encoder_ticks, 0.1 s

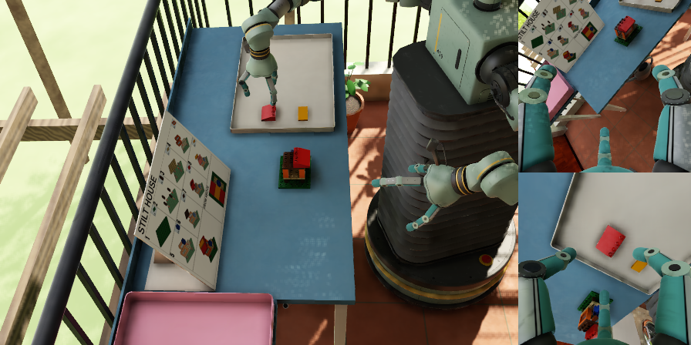R joints 85 39 -87 81 -128 108 23, 571 -255 120, 0 0 -100, -96 27 0, 92, tips 0 -54 147, 47 27 146, -47 27 146. L joints -10 67 43 128 -108 95 -132, 386 366 278, 57 -51 -64, -68 -73 -2, 142, tips 0 82 147, 71 -41 147, -71 -41 147. Torso joints 302. Base. Camera 805 1110 1332, -9 -65 -76, -97 23 -9
3019,2490,1057,2975,588,3279,2315,92,0,-54,147,47,27,146,-47,27,146,1933,2808,2533,3509,823,3125,551,142,0,82,147,71,-41,147,-71,-41,147,302,0,0,2048

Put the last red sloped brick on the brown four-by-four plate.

2983,2502,1054,2951,588,3235,2299,92,0,-54,147,47,27,146,-47,27,146,1934,2810,2533,3508,824,3125,552,142,0,82,147,71,-41,147,-71,-41,147,301,0,0,2048
